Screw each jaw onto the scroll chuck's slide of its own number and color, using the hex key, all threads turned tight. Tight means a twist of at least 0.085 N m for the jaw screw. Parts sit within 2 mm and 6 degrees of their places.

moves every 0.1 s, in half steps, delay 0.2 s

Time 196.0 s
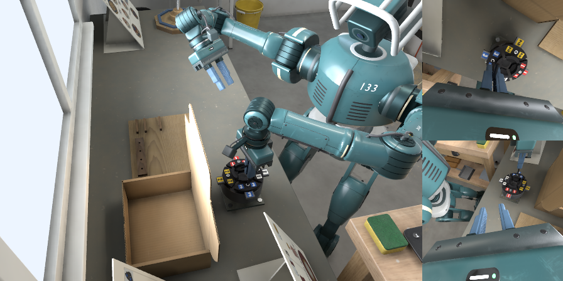C545 R512651457552570452432500427028e504644549 L526681399499600501465499594005e598632374

hold
L501490498499496497500e499486506
L501480498499486497500
L501482498498458499500
L499492502499428502500
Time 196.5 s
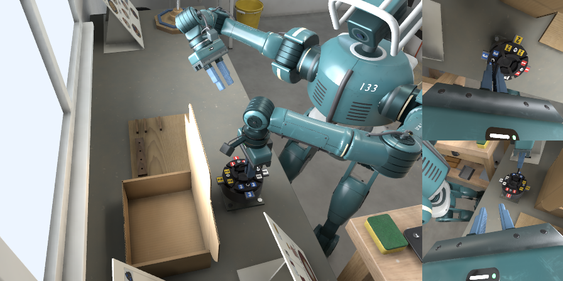C545 R511651457552570452432500427028e504644549 L526679399500600500467500594005e598631374

L499500502501408503500
L502500501502398501500
L502500501500394500500
L500500500500392500500
L499500502500392500500
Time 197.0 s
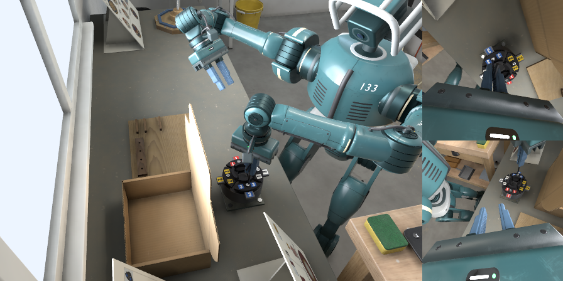C545 R512651457552570452432500427028e504644549 L527678399500600500410500544005e598629375

L500500500499390502500e503478506
L499498502499392502500
L501498503500394500500
L500500500500392500500
L500500500499390502500
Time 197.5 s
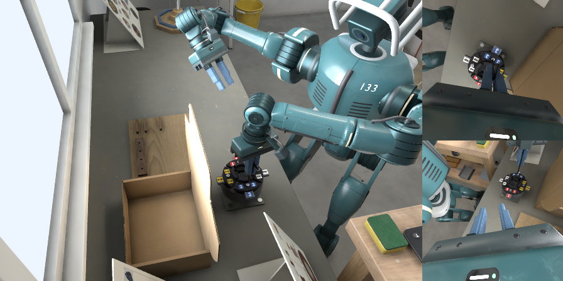C545 R512651457552570452432500427028e504644549 L527678400500600500416500446005e599624376

L499500502499392502500
L499500502500390500500
L500500500500392500500
L498498499499392502500
L498500499499392502500e502478513
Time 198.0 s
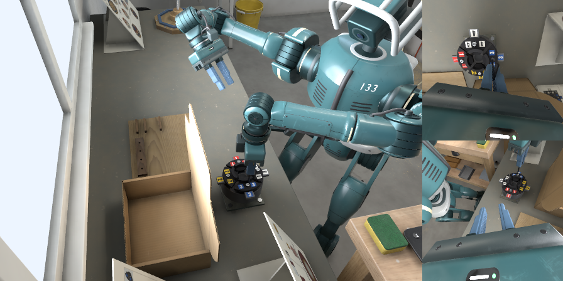C545 R512651457552570452432500427028e504644549 L527678400500600500494500400005e599621378

L500500500502392501500
L500498500500392500500
L500500500500390500500
L500500500500392500500
L498500499500392500500
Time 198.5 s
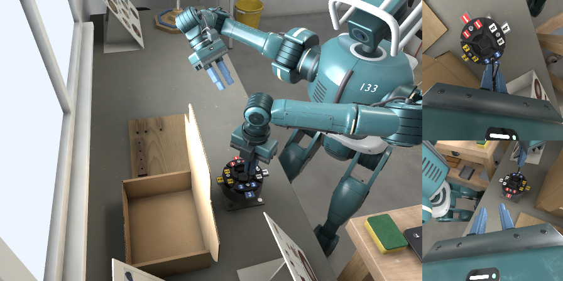C545 R512651457552570452432500427028e504644549 L526678400500600500588500452005e599616381

L498500499500394500500
L501500498500392500500
L501500498500392500500e502474522
L500500500500400500500
L500498500500436500500
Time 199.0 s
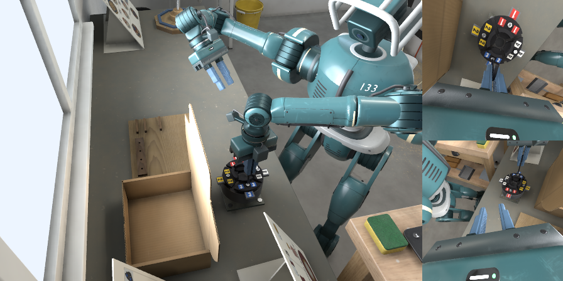C545 R511651457552570452432500427028e504644549 L526678399500600500591500542005e599611385

L500500500500478500500
hold
L500500500500500500500
hold
L500506500
L500512500
L500514500
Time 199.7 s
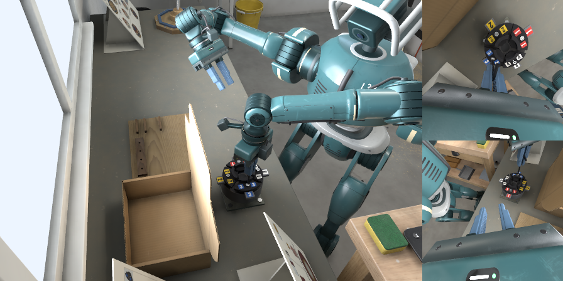C545 R512651457552570452432500427028e504644549 L526678399500600500561500579005e599608388

L500512500500506500500
L500506500500534500500
L500502500500566500500
L500500500500590500500
L499500502500604500500
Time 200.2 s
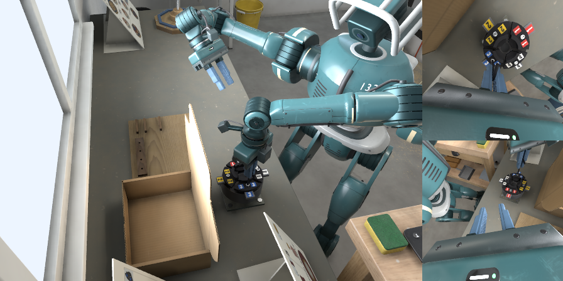C545 R512651457552570452432500427028e504644549 L526681399500600500569500572005e599609387

L499500502500608500500
L500500500502608501500
L502502501502608501500
L501502503500610500500
L501502503501610498500
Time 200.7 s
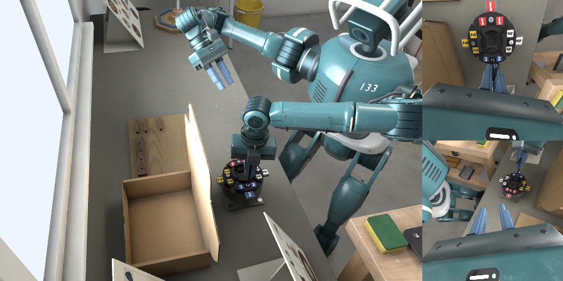C545 R512651457552570452432500427028e504644549 L526681399500600500599500485005e599615382

L501502503501608498500
L502502501503610499500
L502502501503610499500e500514491
L502502501501610498500
L502502501501610498500
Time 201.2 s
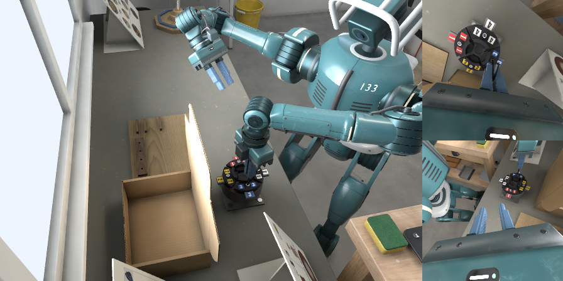C545 R512651457552570452432500427028e504644549 L526681399499600499537500407005e599620378

L502502501501610498500
L502502501501608498500
L503502499501610498500
L503502499501610498500
L503502499501610498500
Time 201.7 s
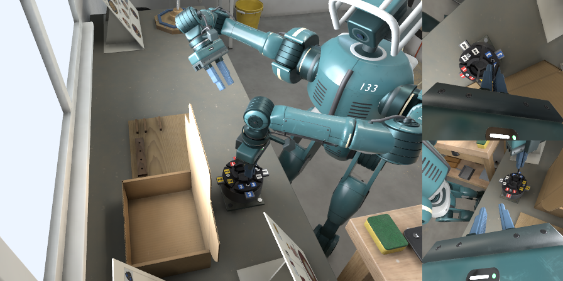C545 R511651457552570452432500427028e504644549 L526681399499600499448499415005e599624376

L503502499499610497500
L501502498499610497500
L501502498499608497500e498508499
L501502498501608498500
L501502498499610497500
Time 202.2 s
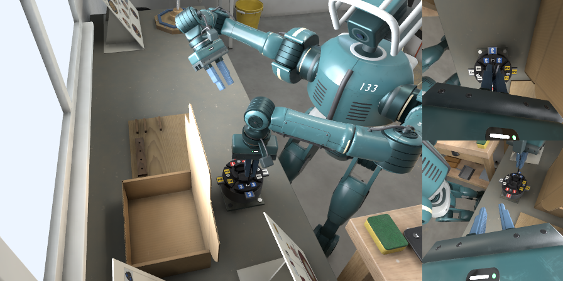C545 R511651457552570452432500427028e504644549 L526681399499600500401499514005e598629374

L501502498499610497500
L501502498499602497500
L501502498499562497500
hold
L501502498500502500500
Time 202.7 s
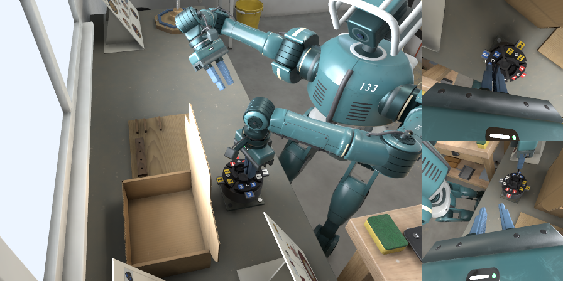C545 R511651457552570452432500427028e504644549 L526681399499600500451500587005e598632374

L501502498500500500500
hold
L501500498
L501490498498496499500
L501482498498486499500
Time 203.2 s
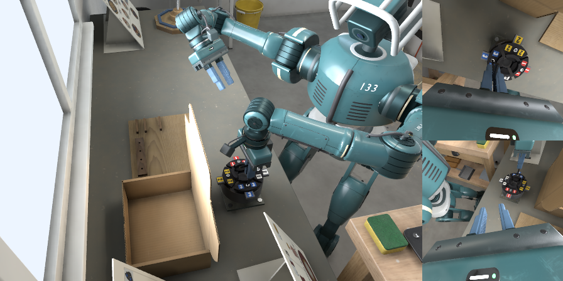C545 R512651457552570452432500427028e504644549 L526681399499600501468499595005e598632374

L501482498498458499500
L499492502500428500500
L499500502500408500500e503486504
L502500501499396502500
L502498501499394502500
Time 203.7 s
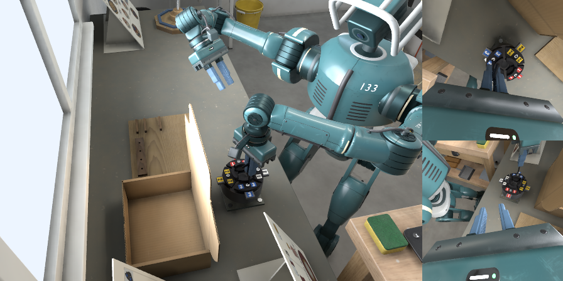C545 R512651457552570452432500427028e504644549 L527678399500600500441500581005e598630375

L502500501501392503500
L499500502502390501500
L500500500500392500500
L499500502500394500500e503482506
L501500503499392502500
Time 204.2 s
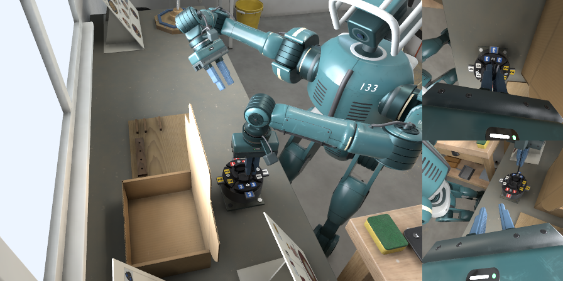C545 R512651457552570452432500427028e504644549 L527678399500600500402500482005e599627375

L499498502499392502500
L499500502500392500500
L500500500500390500500
L500498500500392500500
L500500500500394500500
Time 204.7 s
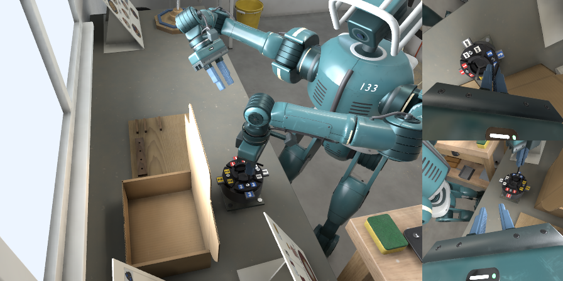C545 R512651457552570452432500427028e504644549 L527678400500600500465500406005e599622377

L497500501499390502500e502478513
L498500499499390502500
L500500500500392500500
L500500500500392500500
L498500499500392500500
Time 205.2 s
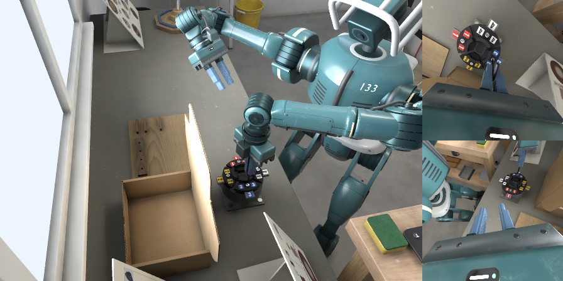C545 R512651457552570452432500427028e504644549 L526678400500600500562500422005e599617380

L498500499500390500500
L499500497500390500500
L501498498500392500500e501474519
L500498500500392500500
L500500500500392500500
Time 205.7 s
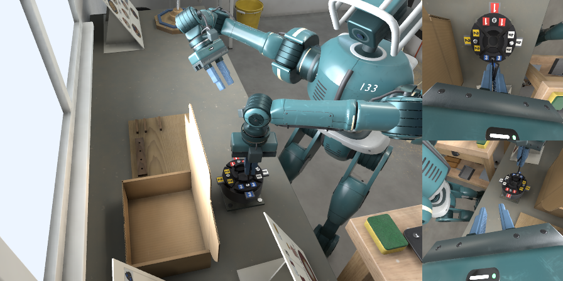C545 R512651457552570452432500427028e504644549 L526678399500600500599500513005e599613383

L501500498500398500500
L501500498500438500500
L500500500
hold
L500500500500500500500
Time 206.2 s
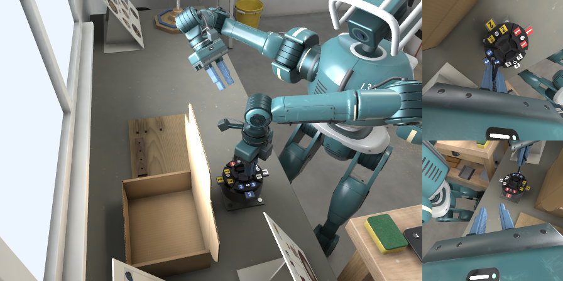C545 R512651457552570452432500427028e504644549 L526678399500600500560500580005e599608388

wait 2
L500506500
L501512503
L501514503
L500510500500506500500
L500506500500534500500
L500502500500568500500
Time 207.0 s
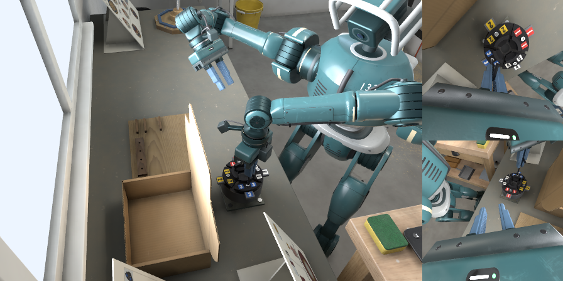C545 R512651457552570452432500427028e504644549 L526680399500600500560500580005e599608387

L499500502500596500500
L499500502500610500500
L499502502500614500500
L501502503503616499500
L501502503503616499500
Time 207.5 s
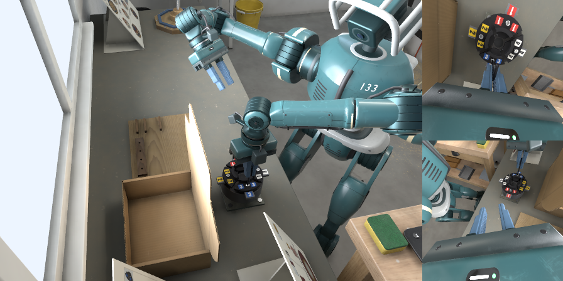C545 R512651457552570452432500427028e504644549 L526681399500600499597500524005e599612384

L501500503503610499500
L501500503502584501500
L501500503502554501500
L501500503500540500500
L501500503501538498500e500502500
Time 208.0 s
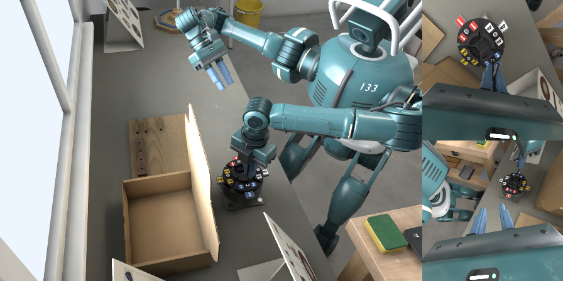C545 R511651457552570452432500427028e504644549 L526681399500600500573500431005e599618379

L501500503501538498500
L501500503503544499500
L502502501503572499500
L502502501503600499500
L502502501501612498500
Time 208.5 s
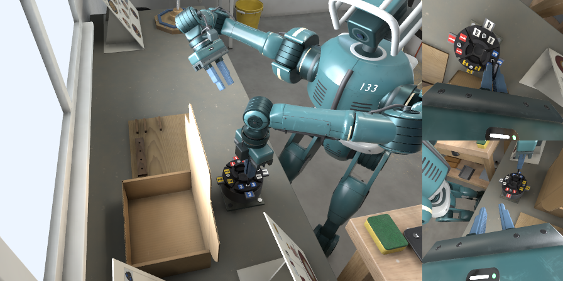C545 R511651457552570452432500427028e504644549 L526681400500600499545499411005e599619379

L502502501501616498500
L502502501501616498500
L503502499503616499500e502512492
L503502499501616498500
L503502499501616498500
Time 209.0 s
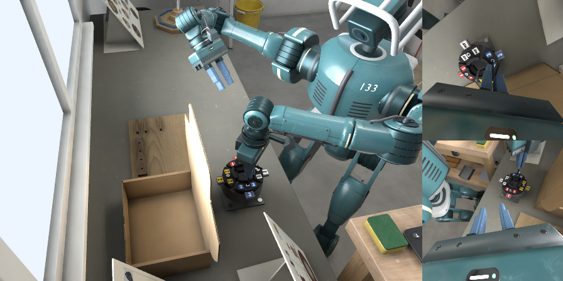C545 R511651457552570452432500427028e504644549 L526681399500600499451499413005e599625376

L503502499501616498500
L501502498501614498500
L501502498499616497500
L501500498499616497500
L501502498499616497500
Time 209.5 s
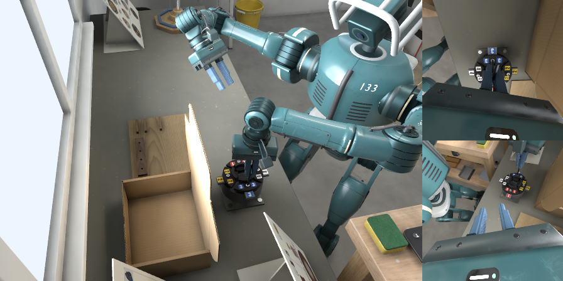C545 R512651457552570452432500427028e504644549 L526681399499600500401499516005e599628374

L500502500499610497500
L500500500499582497500
L501500498501552498500
L501500498500536500500
L501500498498532499500
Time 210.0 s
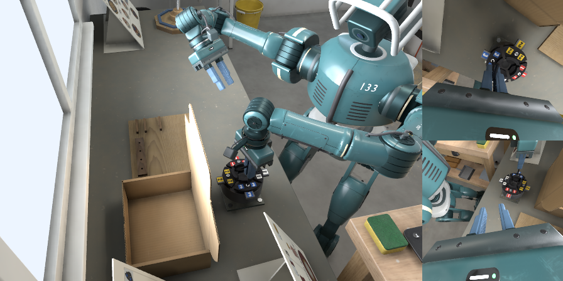C545 R512651457552570452432500427028e504644549 L526681399500600500459500591005e598632374

L500500500498534499500
L501500498498530499500
L501500498500518500500
hold
L500500500500498500500
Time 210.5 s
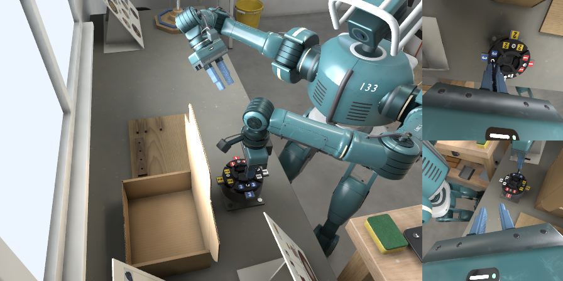C545 R511651457552570452432500427028e504644549 L526681399500600500490500599005e598633374

hold
hold
hold
hold
L500496500498492499500
L501492498498482499500
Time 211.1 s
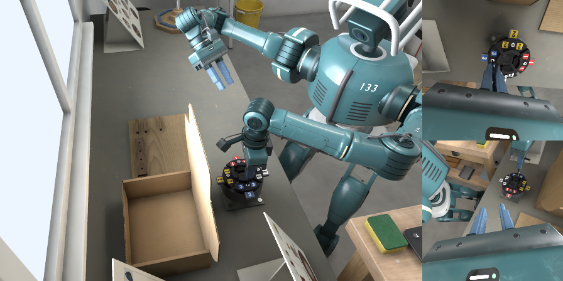C545 R512651457552570452432500427028e504644549 L526681399499600501491499600005e598633374

L501482498498470499500
L501476498498454499500
L501478503500426500500
L502480505499402502500
L504486509499390502500
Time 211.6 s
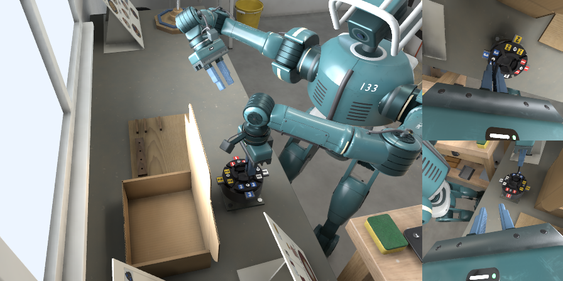C545 R512650457552570452432500427028e504644549 L526677399500600499462501592005e597631375

L506494510500390500500
L508498511502388501500
L507500513501386503500e509480500
L509500514499388502500
L509498514500386500500
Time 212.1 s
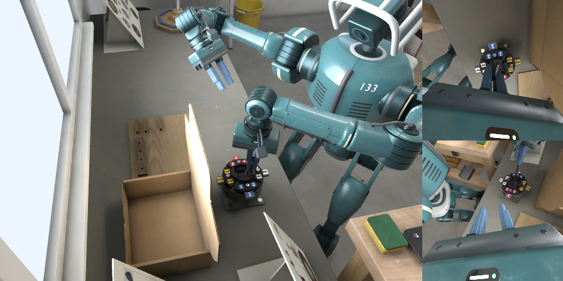C545 R511651457552570452432500427028e504644549 L528675402500600500401500513005e598627375

L507498513500384500500
L507500513500386500500
L509500514499388502500
L509498514499386502500
L508500511499386502500e509472509
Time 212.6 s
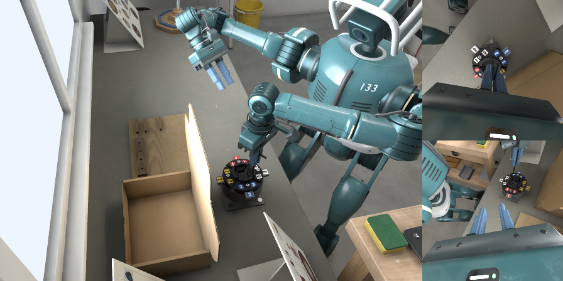C545 R512651457552570452432500427028e504644549 L530675405501600500434500425005e600621377

L507500513500386500500e509468514
L509498514500388500500
L509498514499386502500
L509500514499386502500
L507500513500384500500
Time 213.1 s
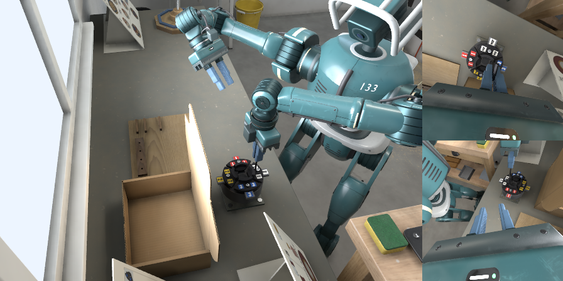C545 R512651457552570452432500427028e504644549 L532674409500600499544499410005e601614380

L507500513500386500500
L508500511500386500500
L508504511499392502500
L506510510499400502500e505472525
L504512505500426500500e502480522
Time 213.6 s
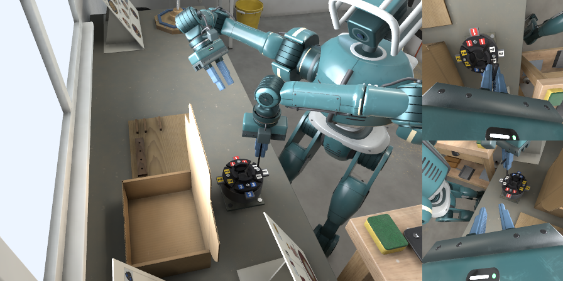C545 R512651457552570452432500427028e504644549 L534675412500600500600500497005e603607384

L500512500500452500500
L500508500500478500500
hold
hold
hold
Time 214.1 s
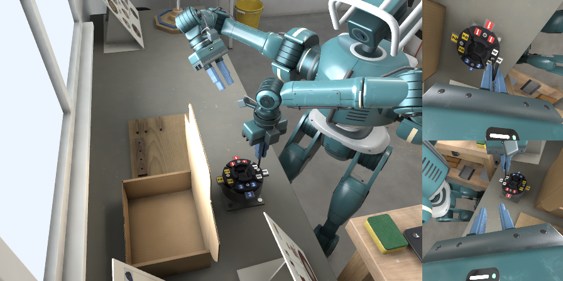C545 R511651457552570452432500427028e504644549 L535677413500600499589500545005e603602389

L500506500
L500510500
L500512500
L500512500500504500500
L500508500500534500500
L500504500502570501500
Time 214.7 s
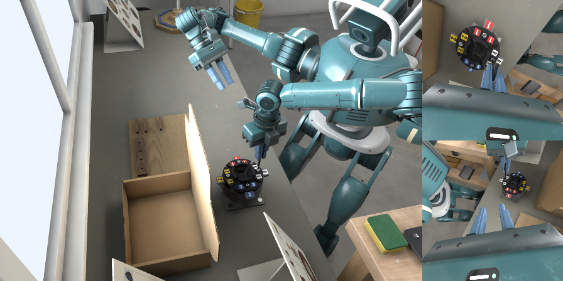C545 R512651457552570452432500427028e504644549 L535679413500600499589500545005e603603389

L500500500503594499500
L500502500501606498500
L501502503500612500500
L502502501502614501500
L502502501503612499500
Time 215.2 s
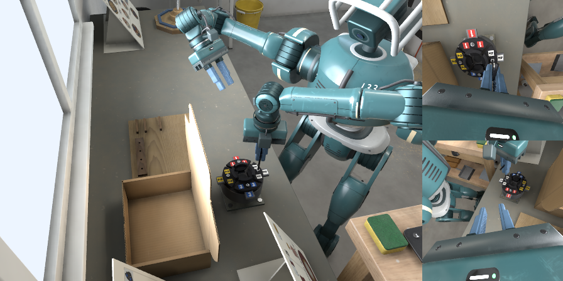C545 R512651457552570452432500427028e504644549 L535680413500600500600500491005e602608384

L502502501501612498500
L501502503501614498500e495522488
L502502501501614498500
L502502501501614498500
L502502501501614498500
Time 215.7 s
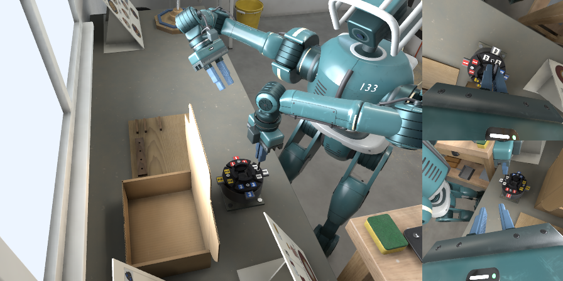C545 R512650457552570452432500427028e504644549 L535680413500600499529499404005e602615378

L502502501501612498500
L502502501501612498500
L502502501502614496500
L503502499502614496500
L503502499501614498500e498516495
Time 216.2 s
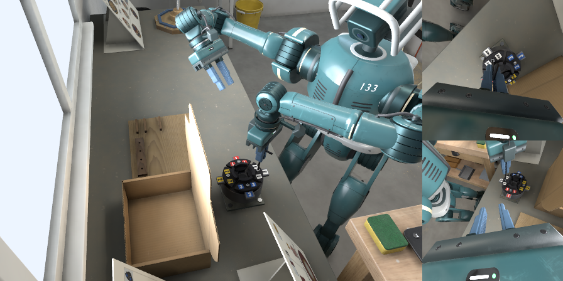C545 R512651457552570452432500427028e504644549 L535680413499600499438499422005e601622375

L503502499501614498500
L502502501499614497500
L500502500499614497500
L501502498499612497500
L501502498499614497500
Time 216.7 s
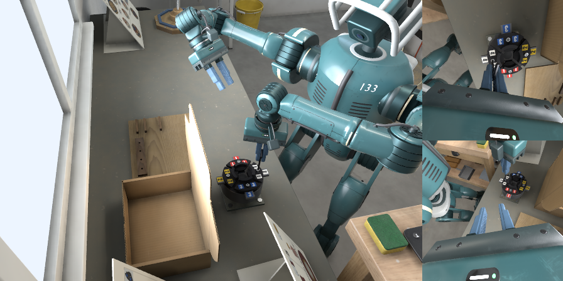C545 R511651457552570452432500427028e504644549 L535680413499600500404499529005e600627373

L501502498499614497500
L500502500499606497500e495508502
L501502498499564497500
L501502498499522497500
hold
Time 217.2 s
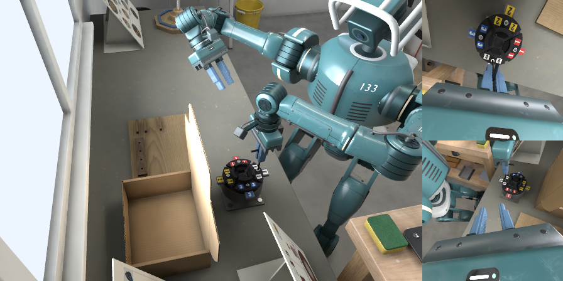C545 R511651457552570452432500427028e504644549 L535680413499600500469500595005e599632373

hold
L503490499500496500500
L503480499500486500500
L501482498498458499500
L500494500498428499500
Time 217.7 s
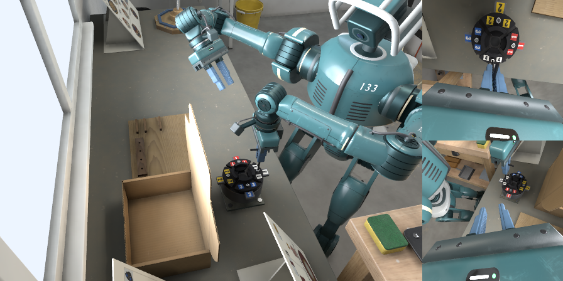C545 R511651457552570452432500427028e504644549 L535680413500600500487500599005e599632373

L500498500500408500500
L502500501501398503500
L502500501499392502500
L499500502499392502500e503478506
L499498502500392500500
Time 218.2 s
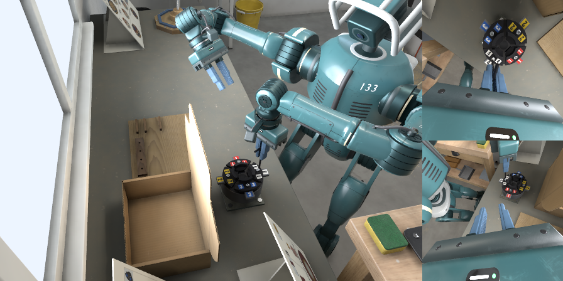C545 R512651457552570452432500427028e504644549 L535677413500600500427500569005e600628373

L500500500502392501500
L500500500501392503500
L500500500499394502500
L501500503500392500500
L499500502500390500500e503474511
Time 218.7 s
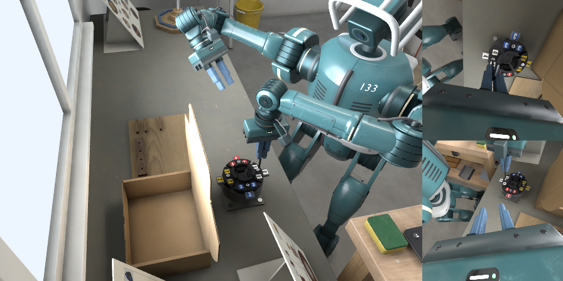C545 R512651457552570452432500427028e504644549 L535677413500600500404500472005e601623375

L500498500499392502500
L499498502499392502500
L499500502500392500500
L500500500500390500500
L500500500499392502500
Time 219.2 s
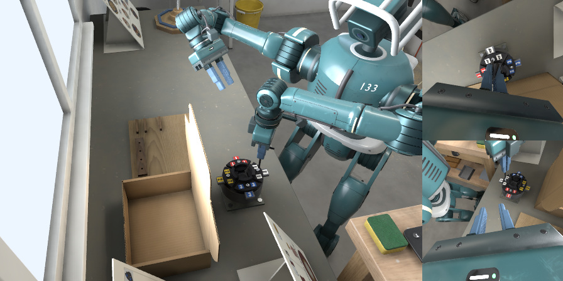C545 R512651457552570452432500427028e504644549 L535677414500600500474500403005e602617377

L498500499499392502500e504472518
L498500499500390500500
L500498500500392500500
L500500500500392500500
L500500500499390502500
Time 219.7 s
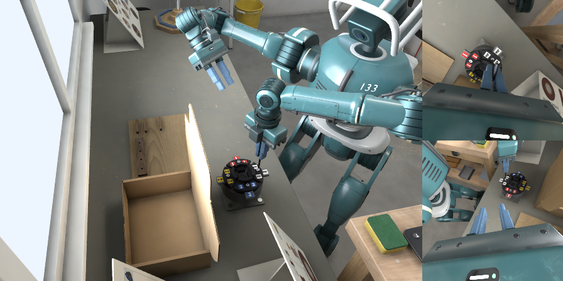C545 R512651457552570452432500427028e504644549 L535677413500600500570500428005e602611381

L500500500499390502500
L500500500500392500500e504470527
L500498500500394500500
L500498500500400500500
L501500498500438500500
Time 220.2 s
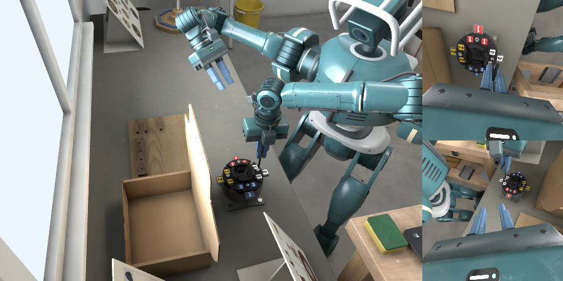C545 R512650457552570452432500427028e504644549 L535677413500600499599500514005e603603387

hold
hold
L499500502500500500500
hold
hold
